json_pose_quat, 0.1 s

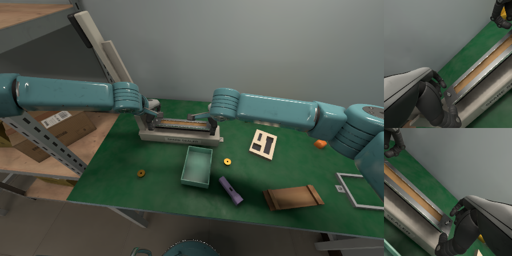R 549 -53 84, 0 0 -100, 100 -5 0, 31, tips 15 15 107, 16 78 108, 6 44 68. L 561 171 84, 0 0 -100, -100 6 0, 31, tips 16 -15 107, 16 -78 108, 6 -43 68. Base. Camera 157 4 514, 66 3 -75, 5 -100 0
{"right": {"position": [0.549, -0.053, 0.084], "rotation": [0.001, 0.726, 0.687, 0.000], "gripper": 0.031, "thumb": [0.015, 0.015, 0.107], "index": [0.016, 0.078, 0.108], "middle": [0.006, 0.044, 0.068]}, "left": {"position": [0.561, 0.171, 0.084], "rotation": [0.001, 0.686, -0.728, 0.000], "gripper": 0.031, "thumb": [0.016, -0.015, 0.107], "index": [0.016, -0.078, 0.108], "middle": [0.006, -0.043, 0.068]}, "base": [0.000, 0.000, 0.000]}

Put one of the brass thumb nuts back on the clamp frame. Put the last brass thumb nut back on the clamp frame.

{"right": {"position": [0.549, -0.053, 0.085], "index": [0.016, 0.078, 0.107], "middle": [0.006, 0.044, 0.073]}, "left": {"position": [0.561, 0.171, 0.085], "index": [0.016, -0.079, 0.107], "middle": [0.006, -0.043, 0.072]}}
